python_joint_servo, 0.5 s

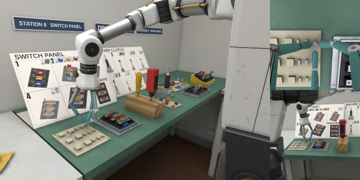R joints 96 33 -116 93 -95 63 9, 549 -107 38, 13 -2 -99, -61 -79 -7, 16, tips 0 -15 199, 13 8 199, -12 7 200. Torso joints 377. Camera 32 340 377, 52 -80 -30, -83 -55 4
arm.servo_j([1.677, 0.580, -2.030, 1.622, -1.665, 1.106, 0.164])
arm.gripper.move(0.016)
arm.move_thumb(0.000, -0.015, 0.199)
arm.move_index(0.013, 0.008, 0.199)
arm.move_middle(-0.012, 0.007, 0.200)
torso.move(0.377)

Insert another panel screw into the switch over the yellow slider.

arm.servo_j([1.663, 0.579, -2.034, 1.620, -1.684, 1.088, 0.173])
arm.gripper.move(0.017)
arm.move_thumb(0.000, -0.014, 0.199)
arm.move_index(0.012, 0.007, 0.200)
arm.move_middle(-0.013, 0.007, 0.200)
